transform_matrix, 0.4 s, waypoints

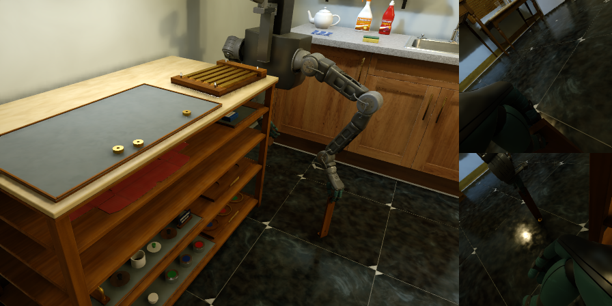R -67 42 415, -74 32 -58, 63 62 -46, 26, tips 15 27 124, 24 67 125, 6 67 125, -10 40 66. L 141 522 264, 2 4 -100, -40 -91 -5, 5, tips 15 -35 124, 23 -56 125, 6 -55 126, -10 -43 56. Base. Camera 1568 891 1295, -70 -51 -50, -61 79 5
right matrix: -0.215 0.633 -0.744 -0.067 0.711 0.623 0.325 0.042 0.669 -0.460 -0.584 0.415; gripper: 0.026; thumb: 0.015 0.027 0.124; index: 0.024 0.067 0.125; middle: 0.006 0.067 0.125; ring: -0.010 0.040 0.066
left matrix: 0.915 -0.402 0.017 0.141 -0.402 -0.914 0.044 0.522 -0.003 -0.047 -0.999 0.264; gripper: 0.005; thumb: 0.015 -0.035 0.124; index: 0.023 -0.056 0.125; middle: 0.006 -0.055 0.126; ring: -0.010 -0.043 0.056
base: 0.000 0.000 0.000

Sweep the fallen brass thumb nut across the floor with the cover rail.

right matrix: -0.215 0.633 -0.744 -0.067 0.712 0.623 0.325 0.042 0.669 -0.460 -0.584 0.415; index: 0.024 0.067 0.126; middle: 0.006 0.067 0.126
left matrix: 0.916 -0.402 0.015 0.123 -0.402 -0.915 0.042 0.480 -0.003 -0.044 -0.999 0.264; gripper: 0.000; thumb: 0.021 -0.079 0.098; index: 0.019 -0.032 0.112; middle: 0.005 -0.033 0.113; ring: -0.010 -0.042 0.056
